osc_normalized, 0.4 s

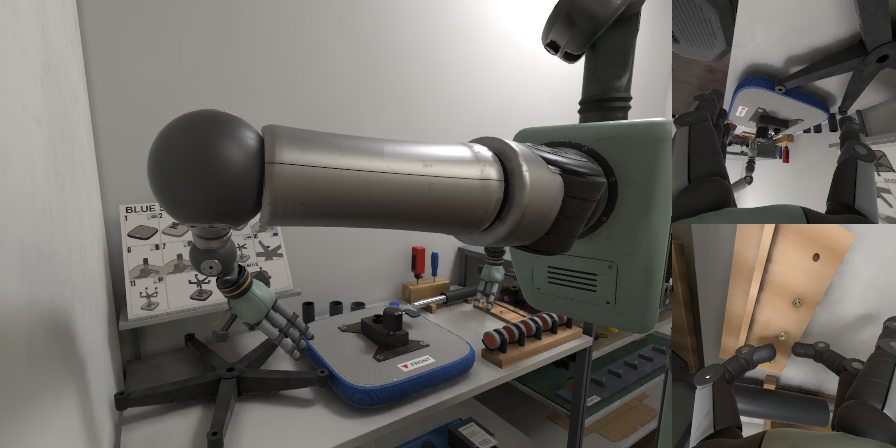R 435 -627 44, -1 0 -100, -4 100 0, 16, tips 0 -17 129, 23 103 129, 0 16 131, -23 102 129. L 523 289 223, 7 -54 -84, 99 13 0, 126, tips 0 76 145, 23 -74 147, 0 -74 147, -23 -74 147. Base. Camera -57 690 568, 69 -70 -17, -71 -70 -2

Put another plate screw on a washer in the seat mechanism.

[0.002, -0.006, -0.051, 0.000, 0.000, 0.000, 0.75, 0.000, 0.000, 0.000, 0.000, 0.000, 0.000, 0.000, 0.000, 0.000, 0.000, 0.000, 0.000, 0.000, 0.000, 0.000, 0.000, 0.000, 0.000, -1.00, 0.000, 0.000, 0.000, 0.000, 0.000, 0.000, 0.000, 0.000, 0.000, 0.000, 0.000, 0.000, 0.000, 0.000, 0.000]
